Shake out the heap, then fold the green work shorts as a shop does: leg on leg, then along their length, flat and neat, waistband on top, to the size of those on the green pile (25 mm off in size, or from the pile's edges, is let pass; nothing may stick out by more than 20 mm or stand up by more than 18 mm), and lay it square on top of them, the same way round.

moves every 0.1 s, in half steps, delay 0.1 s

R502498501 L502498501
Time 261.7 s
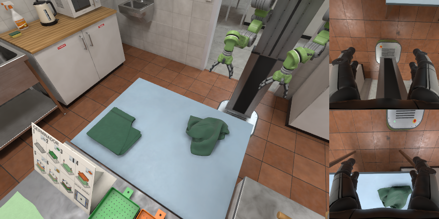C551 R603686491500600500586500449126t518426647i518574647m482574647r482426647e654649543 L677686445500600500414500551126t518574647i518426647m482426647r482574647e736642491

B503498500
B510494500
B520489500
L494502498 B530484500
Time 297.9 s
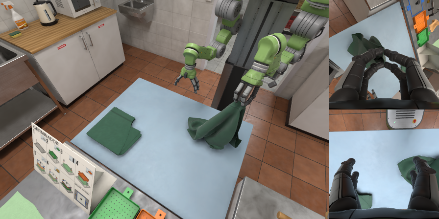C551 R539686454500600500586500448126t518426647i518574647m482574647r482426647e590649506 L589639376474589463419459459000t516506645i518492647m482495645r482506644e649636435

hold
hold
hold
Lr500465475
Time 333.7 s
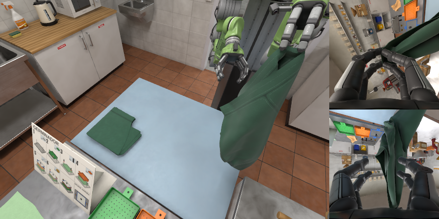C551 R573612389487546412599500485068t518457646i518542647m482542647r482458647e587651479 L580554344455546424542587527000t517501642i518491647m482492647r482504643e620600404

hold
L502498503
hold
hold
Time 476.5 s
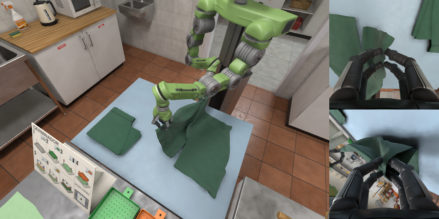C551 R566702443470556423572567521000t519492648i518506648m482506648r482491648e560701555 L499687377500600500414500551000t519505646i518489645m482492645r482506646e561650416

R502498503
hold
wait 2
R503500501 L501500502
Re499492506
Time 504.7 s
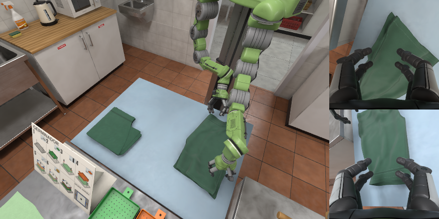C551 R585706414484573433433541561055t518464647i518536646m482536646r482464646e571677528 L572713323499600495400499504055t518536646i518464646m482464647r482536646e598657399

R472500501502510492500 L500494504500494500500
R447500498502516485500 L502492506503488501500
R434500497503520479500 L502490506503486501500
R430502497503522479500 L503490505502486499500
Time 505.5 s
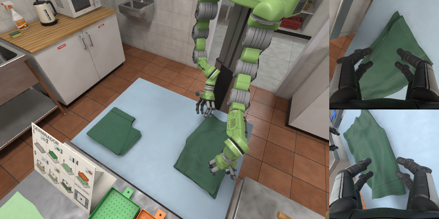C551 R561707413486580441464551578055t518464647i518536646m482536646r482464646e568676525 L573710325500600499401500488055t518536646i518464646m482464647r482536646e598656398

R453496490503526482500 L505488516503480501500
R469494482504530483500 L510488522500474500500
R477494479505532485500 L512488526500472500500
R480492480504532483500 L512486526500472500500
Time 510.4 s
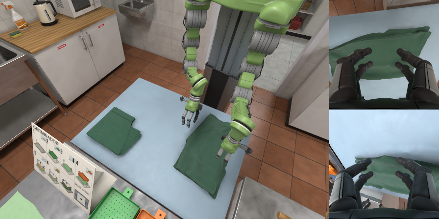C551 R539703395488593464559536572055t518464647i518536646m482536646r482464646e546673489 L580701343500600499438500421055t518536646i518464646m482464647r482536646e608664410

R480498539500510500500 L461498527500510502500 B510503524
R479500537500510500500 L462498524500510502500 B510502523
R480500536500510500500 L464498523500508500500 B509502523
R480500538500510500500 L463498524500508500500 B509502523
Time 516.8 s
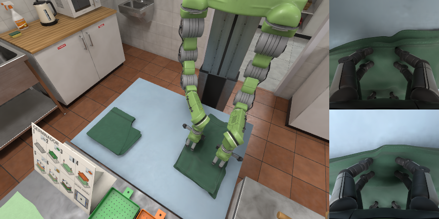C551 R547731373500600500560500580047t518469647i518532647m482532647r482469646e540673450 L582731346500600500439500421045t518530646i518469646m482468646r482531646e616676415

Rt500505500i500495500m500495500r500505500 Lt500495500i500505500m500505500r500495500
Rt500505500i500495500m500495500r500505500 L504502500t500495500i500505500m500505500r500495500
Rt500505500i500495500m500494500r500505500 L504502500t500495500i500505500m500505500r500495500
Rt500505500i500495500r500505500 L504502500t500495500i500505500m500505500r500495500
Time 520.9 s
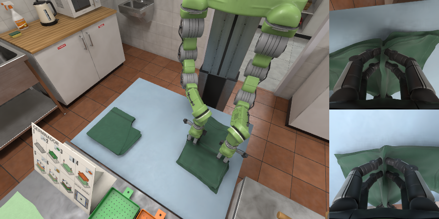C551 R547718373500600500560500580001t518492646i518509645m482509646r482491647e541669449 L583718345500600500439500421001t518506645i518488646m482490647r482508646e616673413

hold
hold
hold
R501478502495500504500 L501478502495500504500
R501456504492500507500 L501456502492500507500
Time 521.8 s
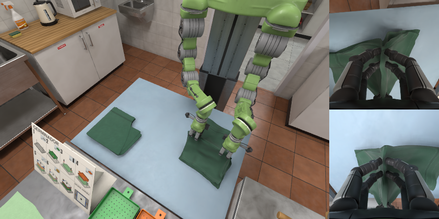C551 R547705373493599491560511579001t518492646i518509645m482509646r482491647e542667452 L583705346493599491440489421001t518506645i518488646m482490647r482508646e618671416

R499450503490500508500 L501448502488500507500
R501450502490500508500 L501448502490500508500
R501448502490500508500 L501448502490500508500
R500448504488500509500 L501448504490500508500
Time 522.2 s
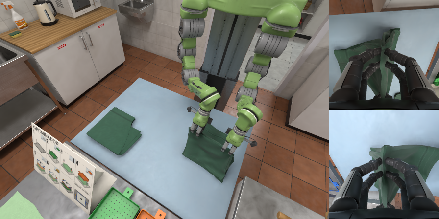C551 R547693373487598482559522578001t518491646i518509645m482509646r482491647e542664453 L583693345486597482441478423001t518506645i518488646m482490647r482508646e619670418

R503446507487500510500 L504446505488500509500
R504446509487502511500 L506444509487500510500
R504446511487502511500 L504444509485500510500
R504446509485500512500 L504444509485500512500
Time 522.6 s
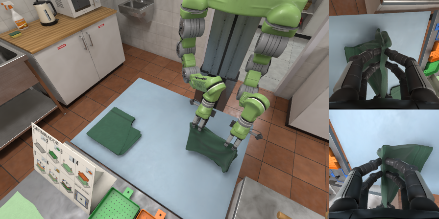C551 R547683374481595474558533575001t518491646i518509645m482509646r482491647e544662456 L583683346480594474443467425001t518506646i518488646m482490647r482508646e621668420

R504444509485500512500 L506444509485500512500
R504444509485500512500 L506444510485500510500
R504444511485500512500 L506444509485500510500
R503448512485500512500 L504446509485500512500
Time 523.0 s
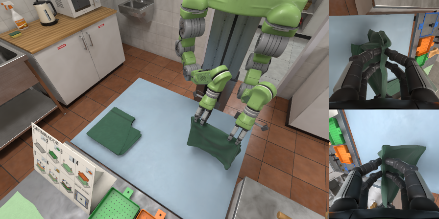C551 R548671375473589463554546571001t518491646i518509644m482509646r482491647e545659458 L584671348473589464446455429001t518506646i518488645m482490646r482508646e622668423

R497456514487500511500 L499454513487498510500
R489466517490498508500 L493466520490498508500
R486470518492498507500 L489470521490498508500
R484470519492498507500 L487470522490498506500
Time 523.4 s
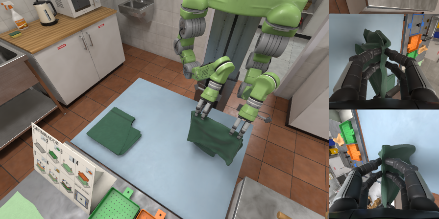C551 R546663378468584456550555567001t518491646i518508644m482509646r482491647e545658462 L583663351467584456450445433001t518506646i518489645m482490646r482508646e623669425

R486472518492498507500 L489472521491498506500
R484474519491498506500 L487474522491498506500
R478482526493496505500 L480482531493494505500
R468492534495492504500 L474492543497492503500
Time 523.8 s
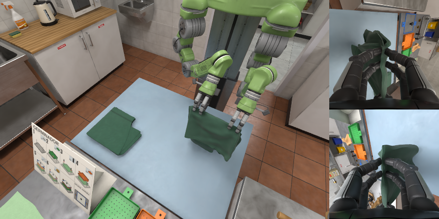C551 R543658381466580450546560565001t518491646i518508644m482509646r482491647e543659466 L580658355465580450454440435001t518506646i518489645m482491646r482508646e623669427

R463498538497492503500 L470496548496492501500
R461498537498492501500 L468496551496492501500
R461498537499492503500 L468496551499490503500
R463496536497492503500 L470498548499490503500
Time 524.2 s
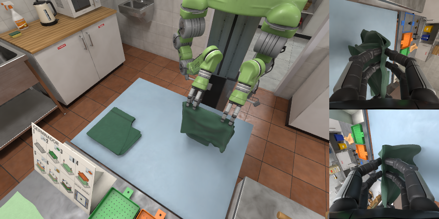C551 R534657389468578446541562567001t518491646i518508644m482509646r482491647e539662475 L573657365468578447459438433001t518506646i518489645m482491646r482508646e624670432

R464498535499492503500 L471498548496492501500
R464498535499492503500 L471498548496492501500
R464498535499492503500 L471498548499492503500
R463496536497492503500 L470496548499492503500
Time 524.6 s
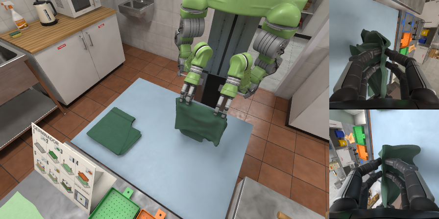C551 R526657396471577443536564568001t518491646i518508644m482509646r482491647e537664484 L567657375471577443464436432001t518506646i518489645m482491646r482508646e626670434

R463498536497492503500 L470496548498490501500
R463498536498492501500 L470498548498490501500
R464498534498492501500 L471498548497492503500
R464496534497492503500 L471498548497492503500
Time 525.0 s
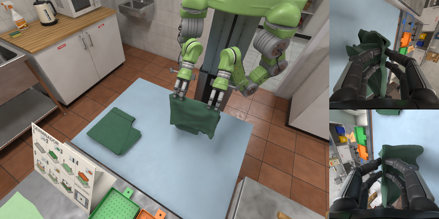C551 R518657403474576440531565569001t518491646i518508644m482509646r482491647e539666492 L560656385474575439470434431001t518506646i518489645m482491646r482508646e625668435

R464498535497490503500 L471498546499492503500e493482503
R466498533499492503500 L472498543498492501500
R478498521499496503500 L483498528e497484503
Le504492500
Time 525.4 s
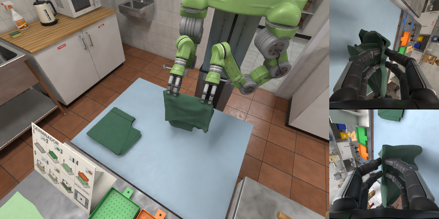C551 R512656409476574437526567570001t518491646i518508644m482509646r482491647e545667496 L554656394477574437474433431001t518506646i518489645m482491646r482508646e623664435

R500498500500500500500 L503500501
hold
hold
hold
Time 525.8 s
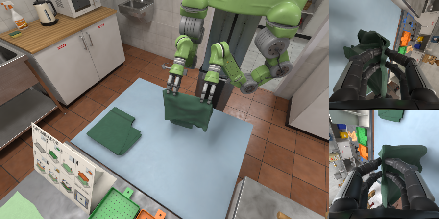C551 R512656409477574437526567570001t518492646i518508644m482509646r482491647e545667496 L554656394477574437474433430001t518506646i518489645m482491646r482508646e624663435

hold
hold
hold
hold
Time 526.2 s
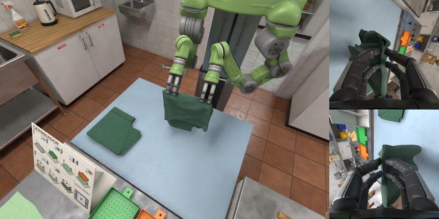C551 R512656409477574437526567570001t518492646i518508644m482509646r482491647e545667496 L554656394477574437474433430001t518506646i518489645m482491646r482508646e624663435

hold
hold
B501498499
B502490497
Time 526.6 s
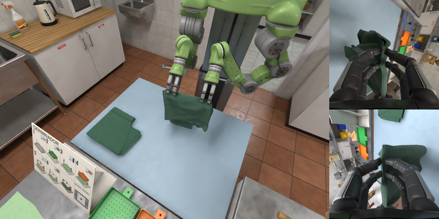C551 R511656409477574437526567570001t518492646i518508644m482509646r482491647e545667496 L554656394477574437474433430001t518506646i518489645m482491646r482508646e624663435

B505478493
B508466488
B511456484
B512448482
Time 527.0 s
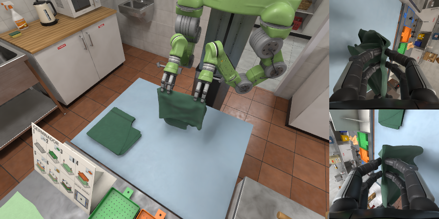C551 R497656415474574438528567569001t518491646i518508644m482508646r482491647e533667501 L539656398474574438472433431001t518506646i518489645m482491646r482508646e609663437

B513444481
B513444481
B512448482
B511454484
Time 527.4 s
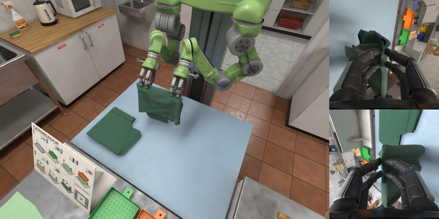C551 R468657426472574440532567567001t518491646i518508644m482508646r482491647e510667510 L509656407472574440467433433001t518506646i518489645m482491646r482508646e583663442

B509463487
B506475491
B503488495
hold
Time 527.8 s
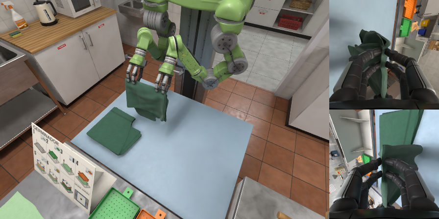C551 R455657433470574440534567566001t518491646i518508644m482508646r482491647e500667515 L495656412470574440466433434001t518506646i518489645m482491646r482508646e571663444

B500500500
B500499500
B500497499
B501496498
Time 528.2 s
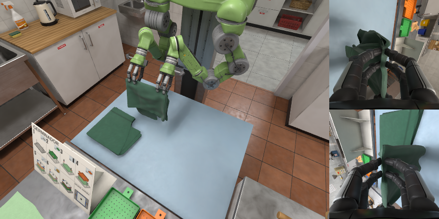C551 R456656432469574441534567566001t518491646i518508644m482508646r482491647e500667515 L497656412469574441466433434001t518506646i518489645m482491646r482508646e570663445

B502494498
B502494498
B501494498
R504498500 B501493498
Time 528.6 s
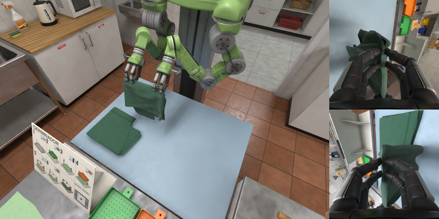C551 R452657434469574441535567566001t518491646i518508644m482508646r482491647e497667516 L493656413469574441465433434001t518506646i518489645m482491646r482508646e568663445

B502492497
B502492497
B502492497
B502491497
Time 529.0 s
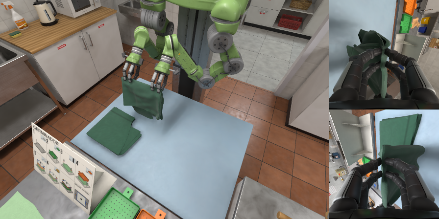C551 R449656436468574441535567566001t518491646i518508644m482508646r482491647e494667518 L490656415469574441465433435001t518506646i518489645m482491646r482508646e564663446

B503490496
B503489496
B503490497
B502490497
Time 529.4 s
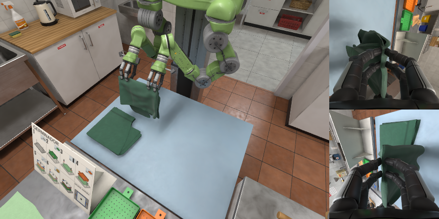C551 R444656438468574441536567565001t518491646i518508644m482508646r482491647e490667520 L484656417468574441464433435001t518506646i518489645m482491646r482508646e559663447

B502489496
B503489496
B503490496
B502490496
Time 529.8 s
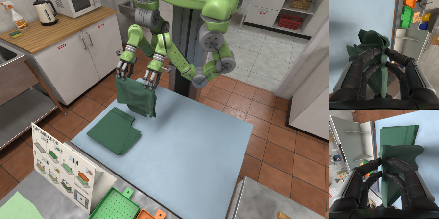C551 R439656441467574442537567565001t518491646i518508644m482508646r482491647e486667522 L479656419467574442463433435001t518506646i518489645m482491646r482508646e554663449

B502489497
B503490497
B503491497
B502491497
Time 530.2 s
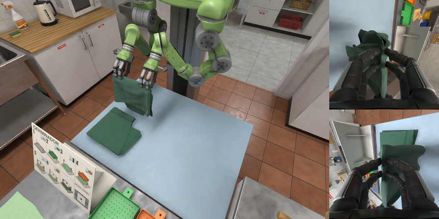C551 R435656443467574442537567564001t518491646i518508644m482508646r482491647e482667524 L474656421467574442463433436001t518506646i518489645m482491646r482508646e550663450

B502491497
B502492497
B502493497
B501494498
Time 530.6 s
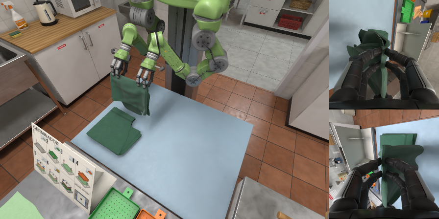C551 R431656446466574442538567564001t518491646i518508644m482508646r482491647e479667526 L470656423466574442462433436001t518506646i518489645m482491646r482508646e546663451

B501494498
B501495498
B501496498
B501497499
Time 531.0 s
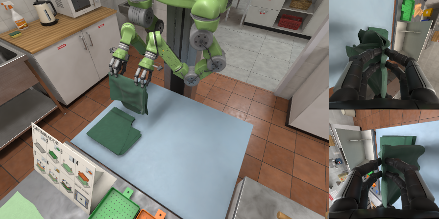C551 R429656447466574442538567564001t518491646i518508644m482508646r482491647e478667527 L468656424466574442462433436001t518506646i518489645m482491646r482508646e544663452

B501497499
hold
hold
hold
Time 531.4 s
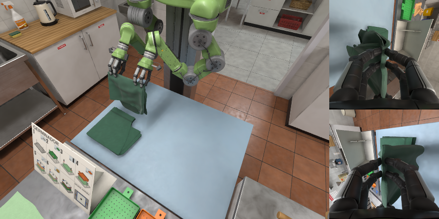C551 R428656447466574443538567564001t518491646i518508644m482508646r482491647e477667527 L467656424466574442462433436001t518506646i518489645m482491646r482508646e543663452

hold
hold
hold
hold
